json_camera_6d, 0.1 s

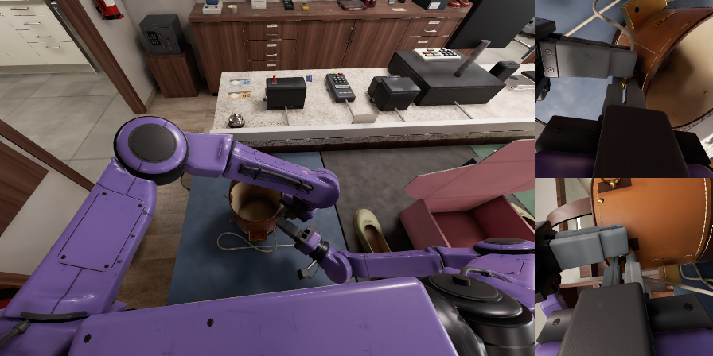R 43 142 593, -80 -53 28, -6 53 85, 9. L 57 114 606, -32 43 84, -76 -65 4, 9. Base. Head -6 56. Camera 1530, 0 -56 -83
{"right": {"position": [0.043, 0.142, 0.593], "rotation": [0.599, -0.661, 0.451, -0.057, 0.527, 0.848], "gripper": 0.009}, "left": {"position": [0.057, 0.114, 0.606], "rotation": [-0.565, 0.625, -0.539, -0.759, -0.650, 0.043], "gripper": 0.009}, "base": [0.000, 0.000, 0.000], "head": [-0.104, 0.976]}

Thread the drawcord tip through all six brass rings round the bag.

{"right": {"position": [0.043, 0.142, 0.592], "rotation": [0.600, -0.663, 0.448, -0.058, 0.523, 0.851], "gripper": 0.019}, "left": {"position": [0.058, 0.115, 0.606], "rotation": [-0.562, 0.627, -0.539, -0.762, -0.646, 0.043], "gripper": 0.000}, "base": [0.000, 0.000, 0.000], "head": [-0.104, 0.974]}
